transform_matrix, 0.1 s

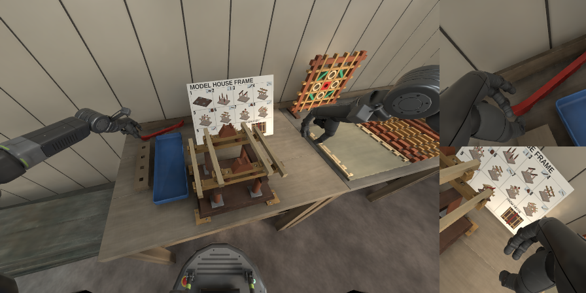R 432 -289 1024, 0 0 -100, 91 43 0, 23, tips 15 28 125, 24 66 126, 6 66 126, -10 40 66, -21 39 59. L 618 398 848, 8 -27 -96, -95 -31 1, 24, tips 19 -37 123, 24 -95 126, 6 -58 122, -10 -40 66, -21 -39 59. Base. Head 0 45. Camera 105 1 1350, 66 0 -75, 0 -100 0
right matrix: -0.425 0.905 -0.002 0.432 0.905 0.425 -0.005 -0.289 -0.003 -0.004 -1.000 1.024; gripper: 0.023; thumb: 0.015 0.028 0.125; index: 0.024 0.066 0.126; middle: 0.006 0.066 0.126; ring: -0.010 0.040 0.066; little: -0.021 0.039 0.059
left matrix: 0.303 -0.950 0.077 0.618 -0.910 -0.312 -0.273 0.398 0.283 0.013 -0.959 0.848; gripper: 0.024; thumb: 0.019 -0.037 0.123; index: 0.024 -0.095 0.126; middle: 0.006 -0.058 0.122; ring: -0.010 -0.040 0.066; little: -0.021 -0.039 0.059
base: 0.000 0.000 0.000
head: 0.000 0.786

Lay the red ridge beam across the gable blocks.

right matrix: -0.425 0.905 -0.003 0.432 0.905 0.425 -0.003 -0.289 -0.001 -0.004 -1.000 1.023; gripper: 0.024
left matrix: 0.425 -0.904 0.050 0.654 -0.892 -0.427 -0.146 0.367 0.153 0.017 -0.988 0.858; gripper: 0.038; thumb: 0.015 -0.023 0.124; index: 0.024 -0.087 0.125; middle: 0.007 -0.066 0.126
head: -0.001 0.783
